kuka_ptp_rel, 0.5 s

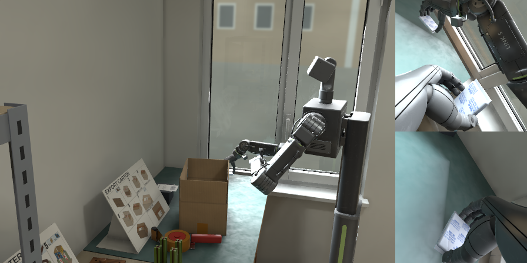R joints 26 14 -15 69 -152 55 154, 608 -199 850, 6 -9 -99, 87 49 1, 60, tips 12 4 105, 18 76 105, 3 77 106, -10 72 102, -23 75 92. L joints 31 27 -72 105 -112 34 -108, 329 -126 957, -55 -80 -23, -78 39 50, 43, tips 13 -11 105, 18 -66 105, 3 -66 105, -10 -63 102, -24 -62 92. Torso joints 841. Base. Camera -201 1871 1714, 43 -86 -26, -89 -45 2

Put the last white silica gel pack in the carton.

R: PTP_REL {A1 -2.44, A2 -4.62, A3 8.99, A4 -3.32, A5 25.44, A6 -4.14, A7 -8.80}
R: GRIP(45.2)
R: SET_thumb({thumb_x 1.1, thumb_y -0.1, thumb_z 0.1})
R: SET_ring({ring_x 0.0, ring_y 1.0, ring_z 0.1})
L: PTP_REL {A1 7.78, A2 7.02, A3 1.11, A4 5.67, A5 0.97, A6 7.99, A7 -2.30}
L: GRIP(28.0)
